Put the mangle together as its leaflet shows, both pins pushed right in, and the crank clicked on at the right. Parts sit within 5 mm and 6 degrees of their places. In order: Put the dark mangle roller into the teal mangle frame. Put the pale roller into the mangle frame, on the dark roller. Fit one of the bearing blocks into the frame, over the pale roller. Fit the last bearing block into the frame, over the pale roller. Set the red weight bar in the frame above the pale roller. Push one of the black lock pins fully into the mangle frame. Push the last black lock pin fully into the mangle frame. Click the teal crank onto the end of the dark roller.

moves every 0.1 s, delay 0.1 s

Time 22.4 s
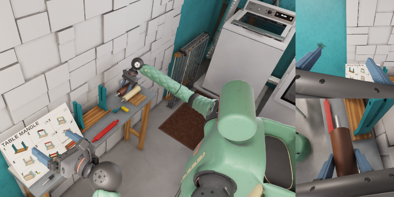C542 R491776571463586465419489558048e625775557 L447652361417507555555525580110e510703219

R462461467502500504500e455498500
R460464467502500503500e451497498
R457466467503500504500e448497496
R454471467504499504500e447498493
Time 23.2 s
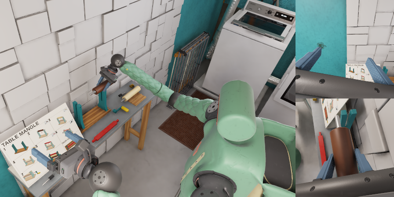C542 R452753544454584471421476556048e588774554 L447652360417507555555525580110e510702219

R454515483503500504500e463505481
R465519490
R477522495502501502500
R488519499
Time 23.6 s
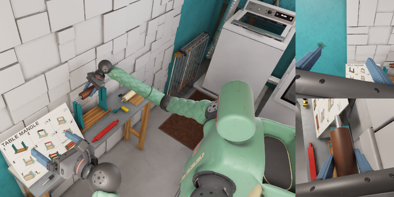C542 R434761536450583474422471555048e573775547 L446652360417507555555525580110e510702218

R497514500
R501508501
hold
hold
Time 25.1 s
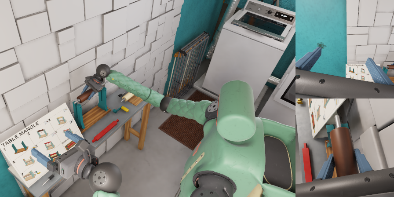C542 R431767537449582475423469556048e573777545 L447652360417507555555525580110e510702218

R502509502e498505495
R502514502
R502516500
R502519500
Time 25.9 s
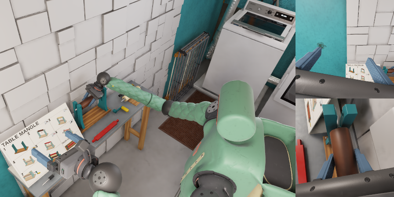C542 R432784537449582475423469555048e577783542 L447652360417507555555525580110e510702218

R502532501
R502527501
R502520501e498508492
R502511501
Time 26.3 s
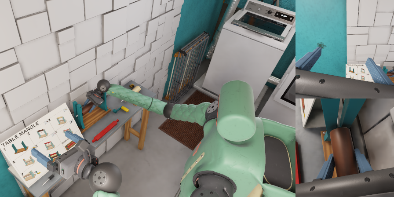C542 R432798537449583475423469555048e581787539 L447652360417507555555525580110e510702218

R502508500
R501503500
R501500500
hold
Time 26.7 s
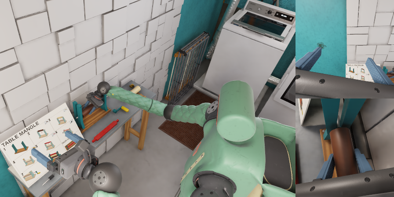C542 R432802537449582475423469555048e581789538 L447652360417507555555525580110e510703218

hold
R501500501500500500521
hold
hold
hold
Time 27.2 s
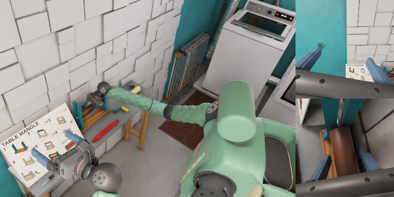C542 R432802537449583475423469555069e581789538 L447652360417507555555525580110e510703218

R503496501
R509487503
R515478506
R519470509
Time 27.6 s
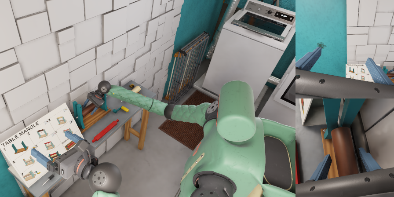C542 R434799538449583476423469555069e582789539 L446652360417507555555525580110e510703219

R521463510499500499500e505490511
R523455510498499499500e503488512
R525449511497499499500e503484515
R528448513496500498500e504482517
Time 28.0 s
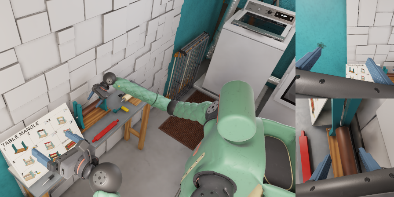C542 R442783542450583474422470555069e586784545 L447652360417507555555525580110e510702218

R531448516496500498500e506481517
R534453520496499498500e509482517
R537459525495499497500e512483517
R540469531494500497500e517485516
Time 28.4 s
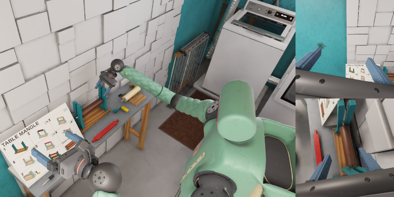C542 R456762550453582469421476557069e592777552 L447652360417507555555525580110e510702218

R541481535494500497500e522488513
R541495539495499497500e526491511
R541508542495499497500e527494508
R538520542495500497500e527498505
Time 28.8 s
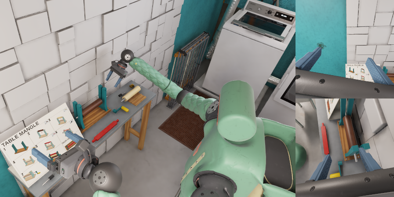C542 R472756565456582462420484558069e602771559 L447652360417507555555525580110e510703218

R534527540496500497500e523500502
R531534539496500497500
R527537537496500498500
R526540536497500498500
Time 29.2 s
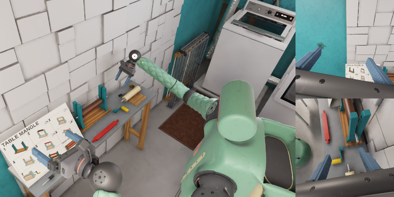C542 R486769582460581457419491558069e615771560 L447652361417507555555525580110e510703219

R525540535498500498500e508503498
R524540534498500498500e504503498
R524541534497500498500e501503498
R522536532498500498500
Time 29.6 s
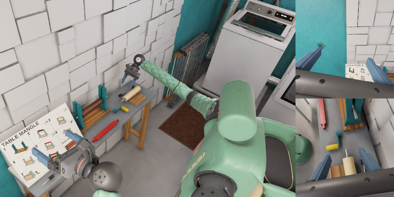C542 R496787598462580453419496559069e622772560 L447652361417507555555525580110e510703219

R519532526498500498500
R516525521
R513520516499500499500
R508511510
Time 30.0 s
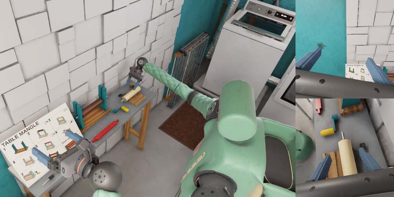C542 R503800609464579450419499559069e623772560 L447652361417507555555525580110e510703219

R505506505
R502501501
hold
hold
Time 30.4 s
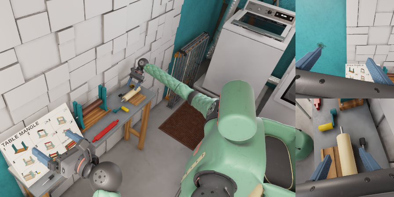C542 R505804612464579450419500558069e623772560 L447652361417507555555525580110e510703219

hold
R501498499
hold
R500497497
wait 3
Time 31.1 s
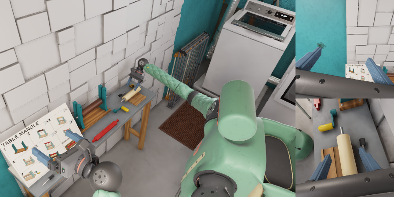C542 R505803611464579450419500559069e623772560 L447652361417507555555525580110e510703219

R498508495500500500494e491507496
R496519491e490511493
R495526489e490513491
R496525492500500500500
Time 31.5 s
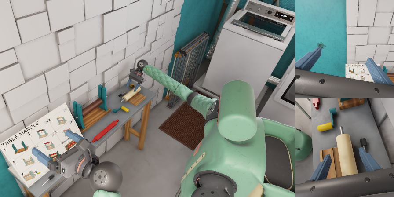C542 R504808610464579450419500558069e622774559 L447652361417507555555525580110e510703219

R496524492
R497519493
R498513495
R499508497
